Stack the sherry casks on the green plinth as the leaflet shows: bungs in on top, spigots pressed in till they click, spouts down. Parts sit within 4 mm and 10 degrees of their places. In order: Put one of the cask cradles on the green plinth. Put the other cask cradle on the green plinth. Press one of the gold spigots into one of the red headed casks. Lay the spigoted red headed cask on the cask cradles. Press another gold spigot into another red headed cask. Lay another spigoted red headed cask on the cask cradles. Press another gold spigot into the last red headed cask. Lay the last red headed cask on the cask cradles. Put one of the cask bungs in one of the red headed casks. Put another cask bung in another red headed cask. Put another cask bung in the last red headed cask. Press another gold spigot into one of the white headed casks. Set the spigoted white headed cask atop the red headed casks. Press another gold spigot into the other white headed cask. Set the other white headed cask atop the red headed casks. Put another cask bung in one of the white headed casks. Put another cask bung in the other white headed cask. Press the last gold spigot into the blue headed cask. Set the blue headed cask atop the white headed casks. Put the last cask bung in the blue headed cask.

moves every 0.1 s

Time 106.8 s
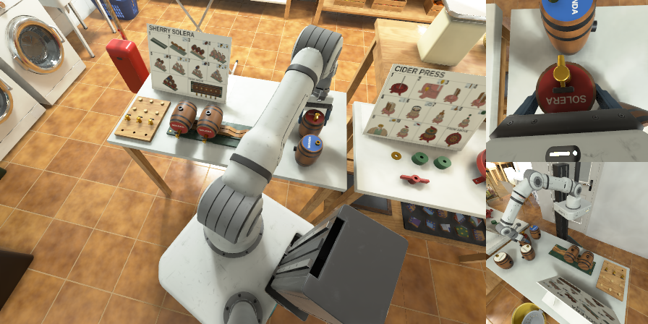C561 R577691403494591459401500514098e543579365 E445561

R500500500500500500490
R500500500500500500490
R500500500500500500490
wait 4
R500497499
R499494499
R494485498
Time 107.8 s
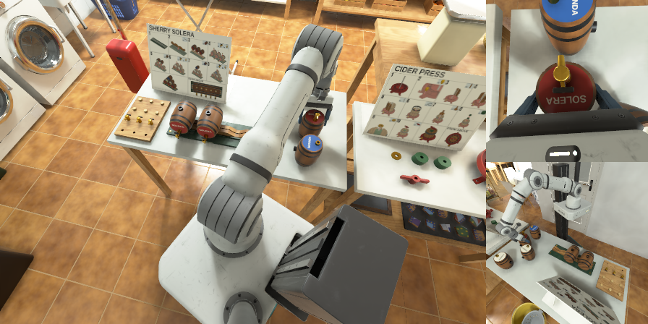C561 R577691403494591459401500514098e542578364 E445561

R487476497
R475467495
R463465492
R452467491501499500500
